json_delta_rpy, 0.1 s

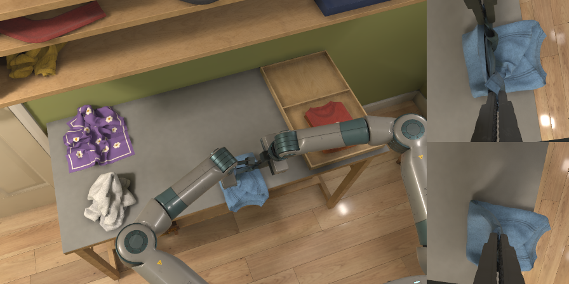R 657 28 950, 25 13 -96, -97 0 -26, 4. L 658 162 951, 25 -15 -96, -97 0 -25, 4. Base. Camera 133 369 2191, 47 -14 -87, -30 -95 -1

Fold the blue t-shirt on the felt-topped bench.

{"right": {"position": {"x": -3.2, "y": -0.8, "z": -3.1}, "rotation": {"roll": -0.3, "pitch": -1.4, "yaw": 0.0}, "grip": 0.00}, "left": {"position": {"x": -3.4, "y": -0.1, "z": -3.2}, "rotation": {"roll": 0.2, "pitch": -1.3, "yaw": 0.0}, "grip": 0.00}}
